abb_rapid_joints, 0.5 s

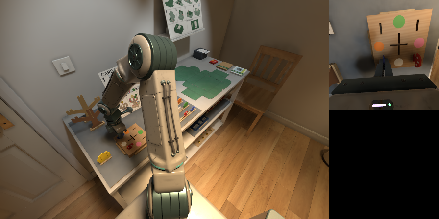R joints 40 30 40 123 -32 37 -68, 466 -47 52, 0 0 -100, -100 0 0, 3. Torso joints 510. Base. Camera -18 93 685, 51 -50 -70, -70 -72 0
MoveAbsJ [39.7,29.9,39.6,123.5,-31.8,37.2,-68.0], vmax, fine, tool0;
g_MoveTo 3.2;
Set_torso [510.0];
Set_base [0.0,0.0,0.0];

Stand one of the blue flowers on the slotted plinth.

MoveAbsJ [39.5,30.0,39.5,123.3,-31.8,37.4,-67.9], vmax, fine, tool0;
g_MoveTo 25.3;
